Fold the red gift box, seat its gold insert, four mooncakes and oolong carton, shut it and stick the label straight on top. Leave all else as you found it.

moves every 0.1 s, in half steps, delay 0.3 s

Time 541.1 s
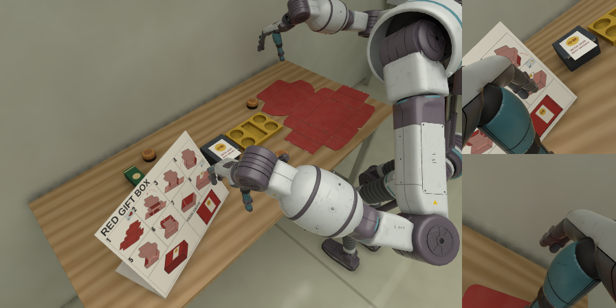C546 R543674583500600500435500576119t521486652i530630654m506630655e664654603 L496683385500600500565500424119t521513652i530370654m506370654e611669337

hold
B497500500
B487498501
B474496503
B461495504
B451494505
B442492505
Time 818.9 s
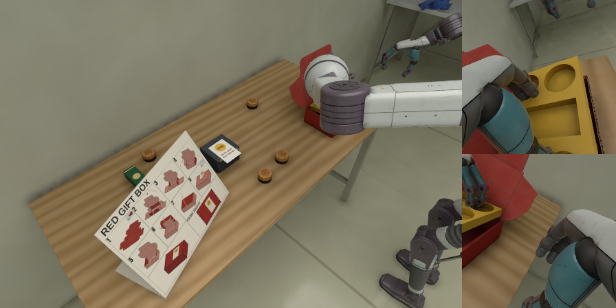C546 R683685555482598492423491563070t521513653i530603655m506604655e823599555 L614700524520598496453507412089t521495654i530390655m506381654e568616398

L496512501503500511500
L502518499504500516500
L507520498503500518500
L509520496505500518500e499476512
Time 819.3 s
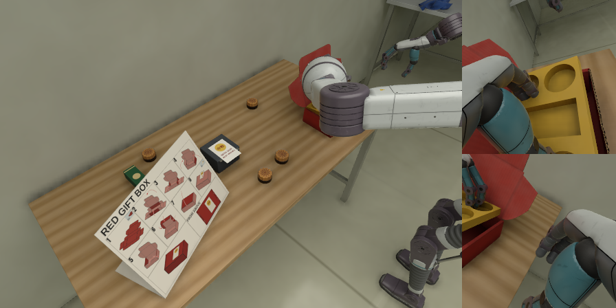C546 R683685555482598492423491563070t521513653i530603655m506604655e823599555 L611702524516599498453506412089t521495654i530390655m506381654e568617398

L509522496504502516500e499478512
L509524496504502514500
L507528498502500509500
L504530499501500504500
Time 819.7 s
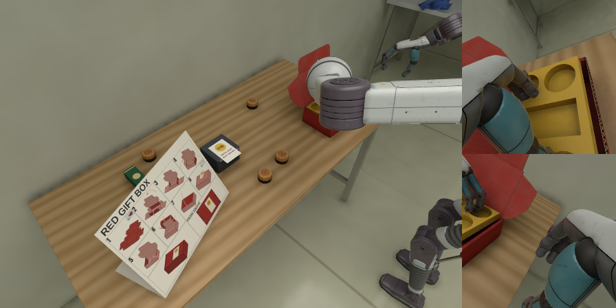C546 R683685555482598492423491563070t521513653i530603655m506604655e823599555 L612706524505600500452503412089t521495654i530390655m506381654e568614399

L502534501
L500538500
L500536500
L500532500e504512507
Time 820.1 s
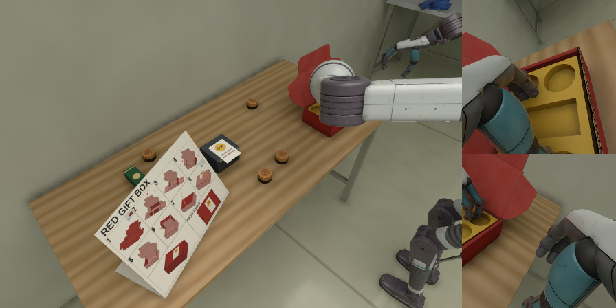C546 R683685555482598492423491563070t521513653i530603655m506604655e823599555 L613712523500600501452501412089t521495654i530390655m506381654e568613401

L500524500
L500518500
L501516498
L500512500
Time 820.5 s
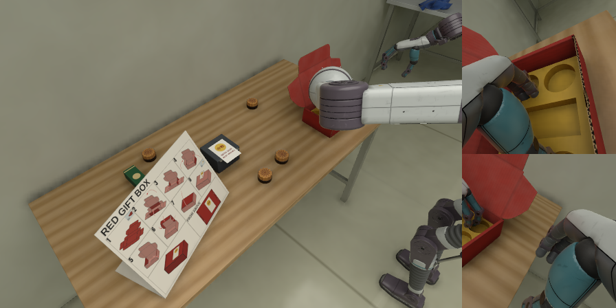C546 R683685555482598492423491563070t521513653i530603655m506604655e823599555 L612720524500600502452501412089t521495654i530390655m506381654e569618403

hold
hold
hold
hold
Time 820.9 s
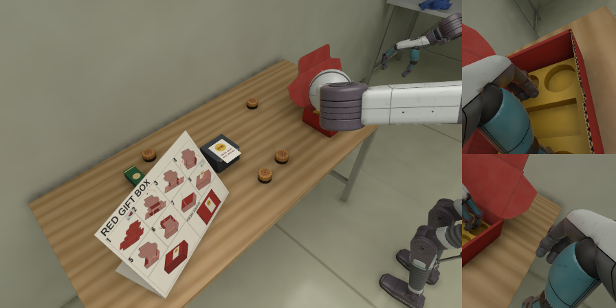C546 R683685555482598492423491563070t521513653i530603655m506604655e823599555 L613722523500600501452501412089t521496653i530390655m506381654e569619403

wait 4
Lt501486500i501505501m499509500
L500498500t500495500i500502500m500503500
Lt500501500i500499500m500499500
hold
Li500499500m500499500
Lt499500500i500499500m500499500
Lt500501500i500498500m500499500
